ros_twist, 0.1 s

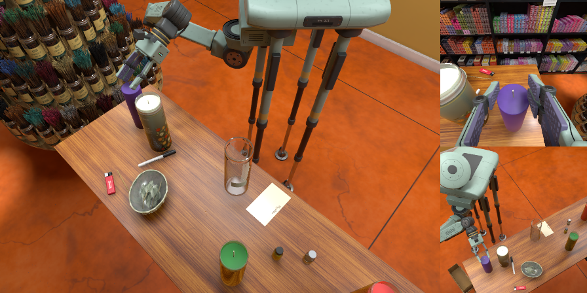R 585 336 211, 62 59 -52, 68 -73 0, 47. Camera 298 1026 840, 1 -57 -82, -100 0 -1

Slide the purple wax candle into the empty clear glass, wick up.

twist: {linear: {x: 0.000, y: 0.000, z: 0.000}, angular: {x: 0.00, y: 0.00, z: 0.00}}
gripper: {position: 0.038}
